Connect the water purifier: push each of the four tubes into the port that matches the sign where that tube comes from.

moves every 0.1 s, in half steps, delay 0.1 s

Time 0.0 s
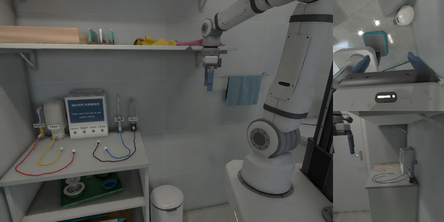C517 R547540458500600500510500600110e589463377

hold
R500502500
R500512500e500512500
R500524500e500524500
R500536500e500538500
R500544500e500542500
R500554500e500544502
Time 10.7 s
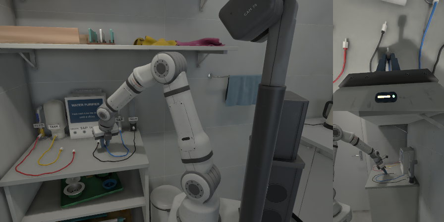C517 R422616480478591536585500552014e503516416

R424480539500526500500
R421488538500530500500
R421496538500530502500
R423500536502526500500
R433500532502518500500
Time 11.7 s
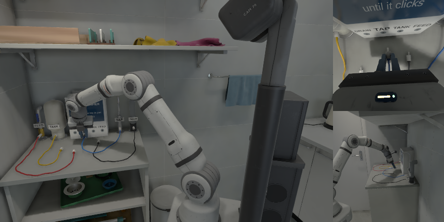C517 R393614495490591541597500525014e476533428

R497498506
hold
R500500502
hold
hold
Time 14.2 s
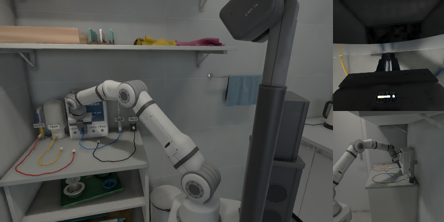C517 R388615508490591541597500524014e470542436

R496500514
R499500506504500502500
R500500500502500500500
R501500496500500500500
R501498494
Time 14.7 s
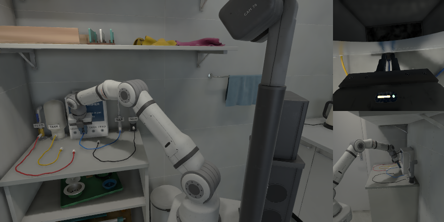C517 R388615508490590542597500524014e471541435

hold
hold
R500498498500500500514
hold
R500498500
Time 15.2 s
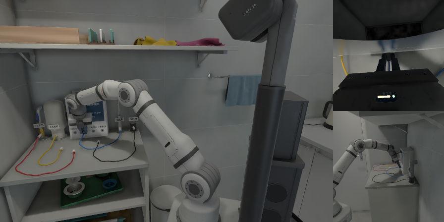C517 R388615508490590542597500524014e471541435

hold
hold
hold
hold
R503492494
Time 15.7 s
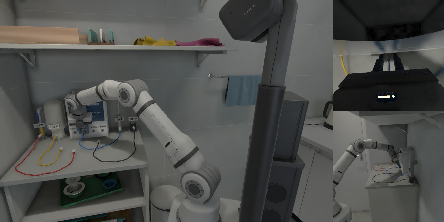C517 R388614508490590542597500524028e471541435

R507484489
R521472478
R536470468
R558474457500502500500
R573484453500504500500
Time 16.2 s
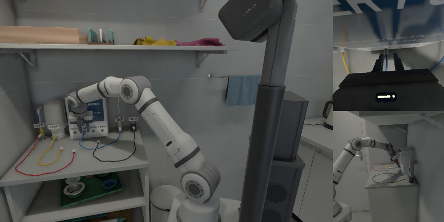C517 R394609501490590542597500523028e478533430

R576496455498504500500
R570504461498504500500
R554512471
R541512481
R526510489
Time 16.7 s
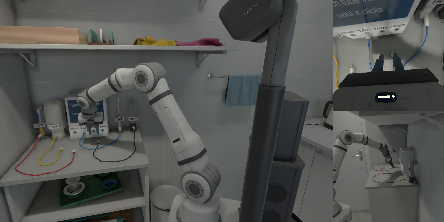C517 R409609493491590542598501521028e490523423

R517508494
hold
R502504500
hold
hold
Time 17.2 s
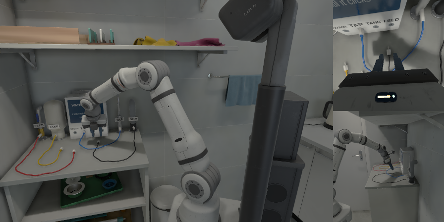C517 R412611492491591541598500521028e491522423

hold
R500506500
R500514502
R499526504
R499536506
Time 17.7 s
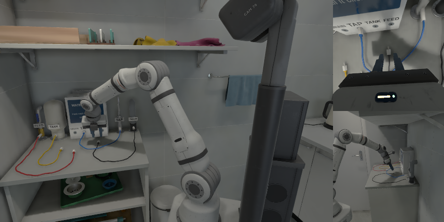C517 R412613492491591541598500521028e490523423

R499542508
R499540510
R499530508
R499520504
R500510502
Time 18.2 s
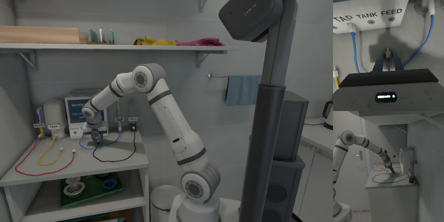C517 R412622494491591541598500521028e487525426

hold
hold
R500500500500500500472
hold
hold
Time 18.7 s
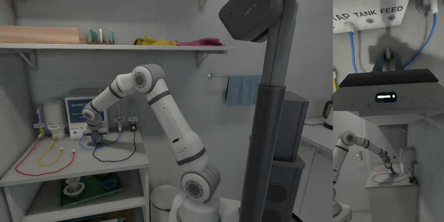C517 R412623494491591541598500521028e487526426

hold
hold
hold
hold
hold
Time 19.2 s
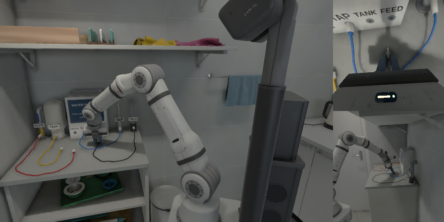C517 R412623494491591541598500521014e487526426

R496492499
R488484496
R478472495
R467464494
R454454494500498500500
